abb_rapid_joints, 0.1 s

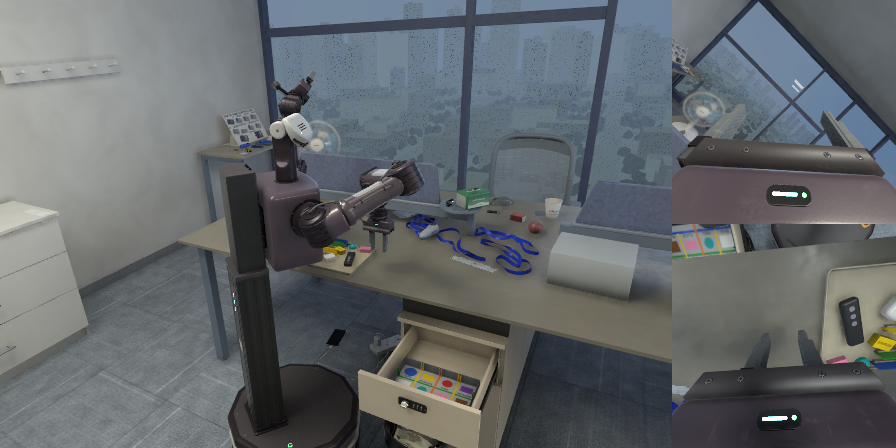R joints 114 10 -107 105 -72 20 148, 404 15 412, -1 0 -100, -59 81 0, 40. L joints 78 57 0 133 -2 -109 56, 297 437 1000, 56 77 30, 47 -60 65, 110. Torso joints 595. Base. Camera -356 -1417 1179, 35 86 -38, 92 -40 -5
T_ROB_R: MoveAbsJ [113.9,9.8,-107.0,104.7,-71.8,19.6,148.2], vmax, fine, tool0;
T_ROB_R: g_MoveTo 39.6;
T_ROB_L: MoveAbsJ [78.0,57.2,-0.2,133.1,-2.0,-108.6,56.0], vmax, fine, tool0;
T_ROB_L: g_MoveTo 110.0;
Set_torso [595.3];
Set_base [0.0,0.0,0.0];

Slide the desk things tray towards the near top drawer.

T_ROB_R: MoveAbsJ [113.8,9.8,-107.3,104.3,-71.7,19.7,147.7], vmax, fine, tool0;
T_ROB_L: MoveAbsJ [78.1,57.3,-0.9,133.0,-2.1,-108.5,56.6], vmax, fine, tool0;
Set_base [-27.7,37.9,0.0];
